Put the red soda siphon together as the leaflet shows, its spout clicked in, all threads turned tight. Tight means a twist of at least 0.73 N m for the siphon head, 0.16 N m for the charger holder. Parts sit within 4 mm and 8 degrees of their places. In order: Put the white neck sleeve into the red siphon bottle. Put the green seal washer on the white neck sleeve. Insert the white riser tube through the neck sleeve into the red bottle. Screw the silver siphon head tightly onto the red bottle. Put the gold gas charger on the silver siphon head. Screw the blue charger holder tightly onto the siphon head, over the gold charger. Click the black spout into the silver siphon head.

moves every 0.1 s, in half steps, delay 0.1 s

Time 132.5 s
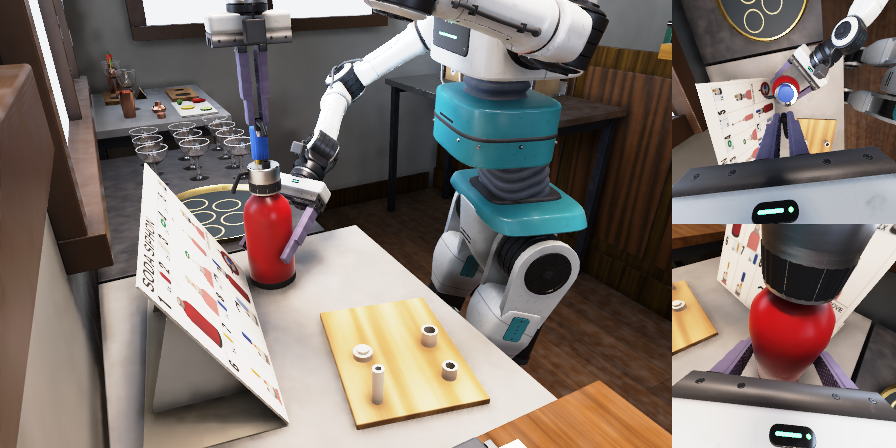C527 R461624460457559432415500553093e504564577 L463558459500600500591500541012e518502410

L500506500500498500500
L500502500
hold
hold
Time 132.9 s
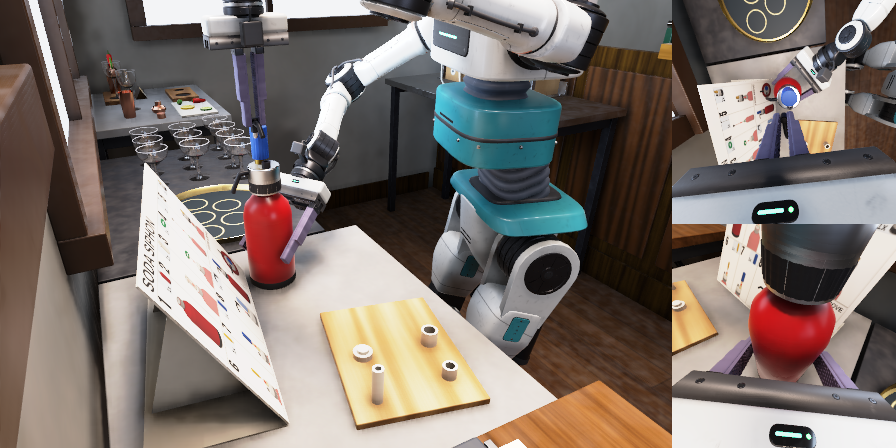C527 R461624460457559432415500553093e504564577 L462559459500600500591500542012e517503410

hold
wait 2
L508506503
L515512507500502500500
L515520507
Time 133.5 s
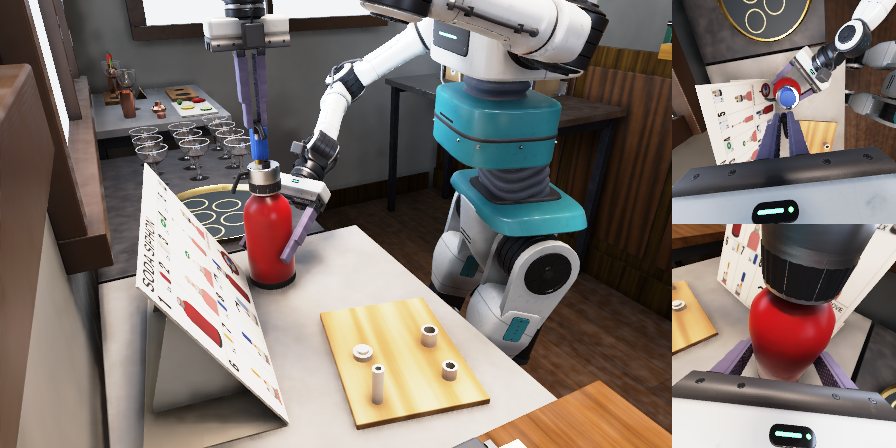C527 R461624460457559432415500553093e504564577 L464560460500600500591500541012e518504409

L514524506
L508528503
L503530500
L500524500
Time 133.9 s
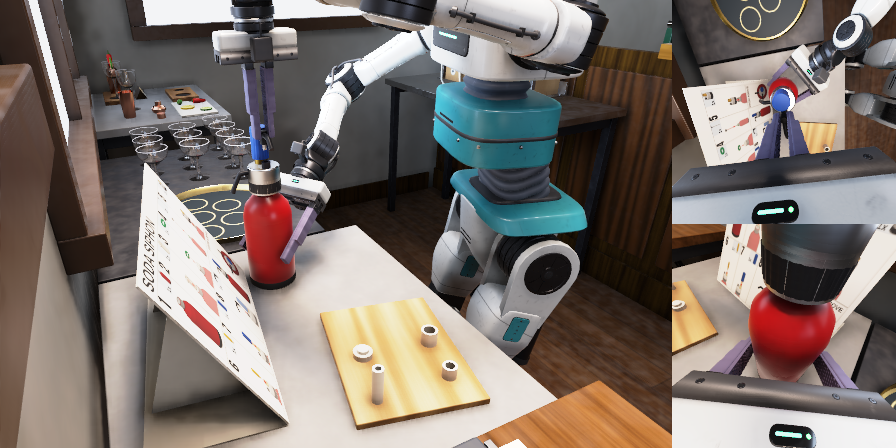C527 R461624460457559432415500553093e504564577 L466567461500600500591500541012e518507408

L500516500
L501514501
L501514501
L500512500
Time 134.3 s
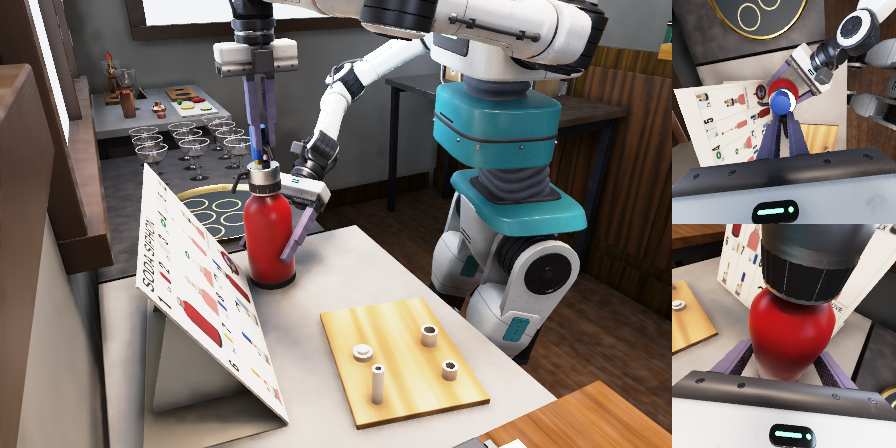C527 R461624460457559432415500553093e504564577 L466570461500600500591500541012e517508407

L500508500
L500504500
hold
hold
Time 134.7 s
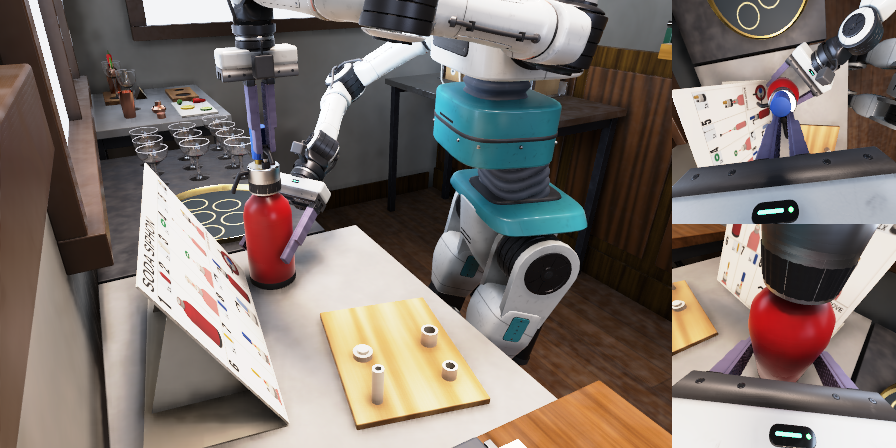C527 R461624460457559432415500553093e504564577 L466571461500600500591500541012e517509407

L500506500
L500512500
L500514500e503498497
L500512500
L500518500
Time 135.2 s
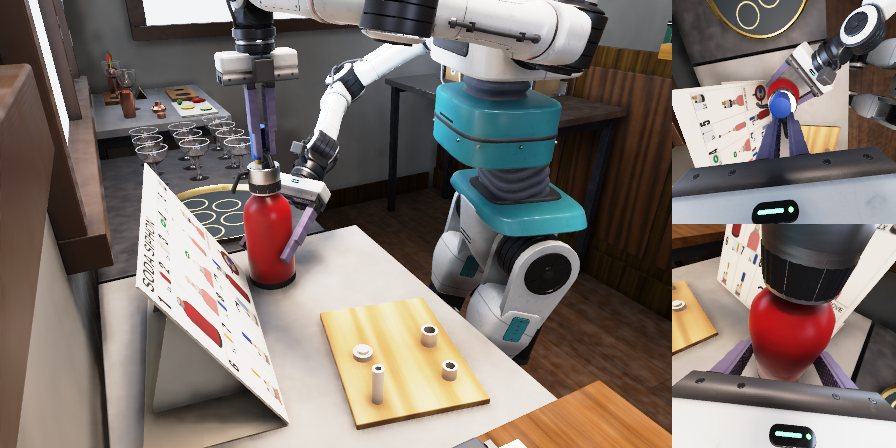C527 R461624460457559432415500553093e504564577 L466573461500600500591500541012e518509407

L500524500
L500526500
L500526500
hold
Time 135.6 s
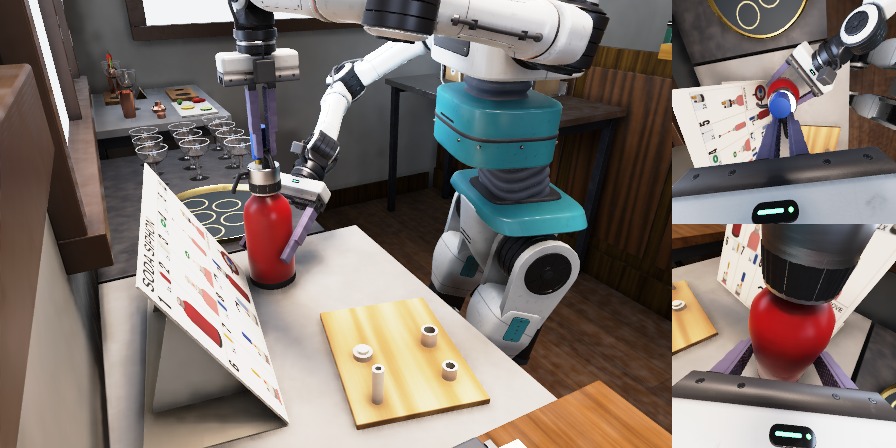C527 R461624460457559432415500553093e504564577 L466573461500600500591500541012e518509407

hold
L500520500
L500512500
L500506500
L499498501
L500496500
hold
